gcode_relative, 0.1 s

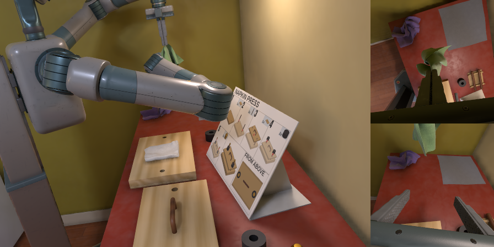R 534 -14 218, 51 56 -66, 74 -68 0, 109. L 636 173 428, 1 0 -100, 78 -63 1, 2. Base. Camera -74 -1126 565, 47 80 -36, 83 -54 -14

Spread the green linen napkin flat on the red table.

T1 G91 G1 X1.4 Y6.1 Z0.0 A0.3 B-0.3 C-0.1 S108.7
T2 G91 G1 X-2.1 Y8.1 Z0.9 A0.2 B-0.1 C0.2 S1.5
